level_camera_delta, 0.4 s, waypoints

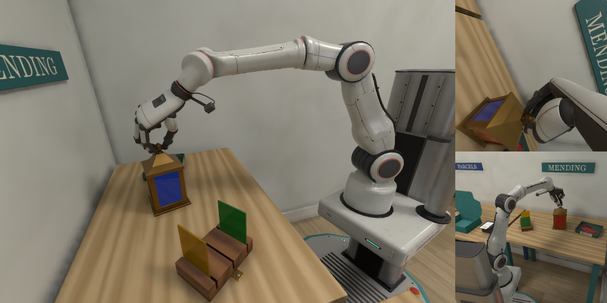R -241 250 639, -23 89 39, -88 -1 -48, 15, tips 21 48 176, 33 84 178, 9 84 178, -15 61 80, -31 59 72. Camera 473, -2 40 92, 100 5 0

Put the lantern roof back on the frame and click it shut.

R502518500500500500486t501519494i498491497m500490496r500500500l501500500
